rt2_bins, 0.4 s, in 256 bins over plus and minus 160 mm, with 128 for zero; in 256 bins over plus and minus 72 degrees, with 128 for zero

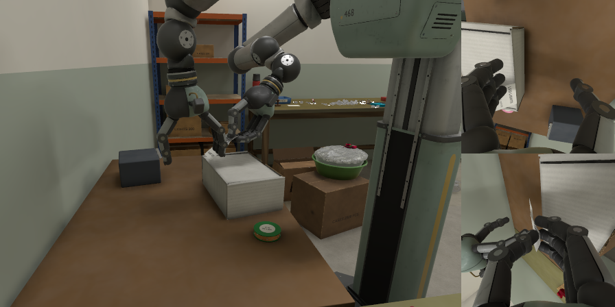R 448 -54 162, 69 20 -69, -70 -1 -71, 0, tips 0 -7 144, 23 5 145, 0 7 148, -23 5 146. L 568 10 146, -11 -1 -99, 99 2 -11, 99, tips 0 59 145, 23 -58 147, 0 -58 147, -23 -58 147. Base. Camera 693 623 340, -31 -90 -30, -95 33 1

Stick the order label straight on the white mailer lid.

0 120 142 127 128 129 128 255 128 127 129 128 128 128 128 127 127 128 128 128 128 128 128 128 128 128 52 128 128 128 128 128 128 128 128 128 128 128 128 128 128 128
